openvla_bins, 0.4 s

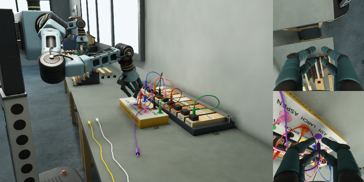R -13 9 1116, 19 81 55, -86 -12 49, 14, tips 19 -15 131, 19 15 131, -19 10 131, -19 -7 130. L -407 -285 1756, 3 98 19, -98 6 -16, 14, tips 19 15 131, 19 -15 131, -19 -15 131, -19 15 131. Base. Camera 419, -2 -96 -27

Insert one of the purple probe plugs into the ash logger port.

128 130 128 128 128 128 32 128 128 128 128 128 128 128 128 128 128 128 128 128 128 128 128 128 128 31 128 128 128 128 128 128 128 128 128 128 128 128 128 128 128
